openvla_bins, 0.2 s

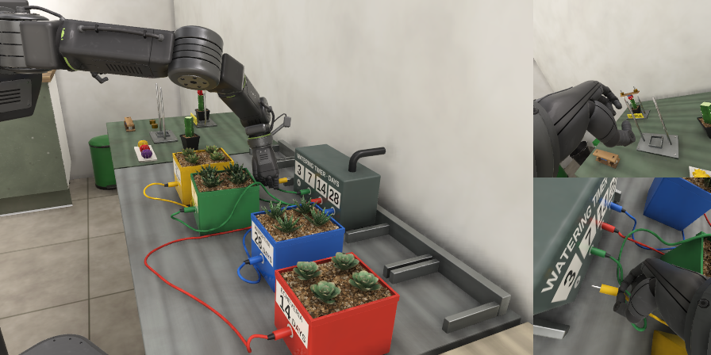R 23 19 1090, 17 64 75, 12 74 -66, 0, tips 13 30 90, 16 43 91, 5 37 52, -8 36 47, -18 35 43. L -538 -347 1423, 58 63 52, -40 77 -49, 14, tips 14 -20 91, 14 -58 91, 5 -37 63, -8 -34 56, -18 -32 50. Base. Camera 1300, 1 -92 -38

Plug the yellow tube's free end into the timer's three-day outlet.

128 133 131 128 128 128 2 128 128 128 128 128 128 128 128 128 128 128 128 128 128 128 128 128 128 128 128 128 46 128 128 128 128 128 128 128 128 128 128 128 128 128 128 128 128 128 128
